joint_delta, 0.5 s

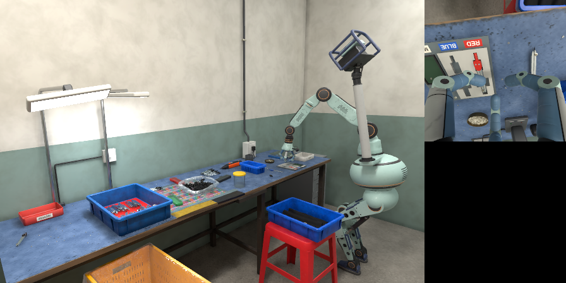R joints -23 34 101 -6 30 -26, 459 208 64, 8 5 -100, 60 80 9, 36, tips 0 -26 133, 23 13 133, -22 13 132. Torso joints 186. Base. Camera -689 2052 622, 72 -67 -18, -68 -73 -3

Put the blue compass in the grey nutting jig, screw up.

R481529436499551846500t500500500i500500500m500500500 B500500500
